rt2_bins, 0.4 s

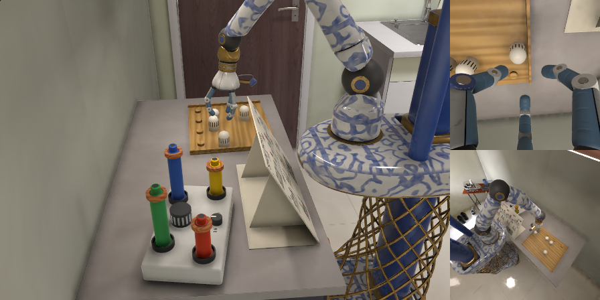R 438 -226 947, 12 7 -99, 52 85 13, 55, tips 0 -36 146, 31 18 146, -31 18 146. Base. Camera 494 1039 1552, -4 -86 -51, -100 6 -3

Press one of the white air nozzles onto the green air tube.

0 127 122 96 128 128 128 156 128 128 128 128 128 128 128 128 128 128 128 128
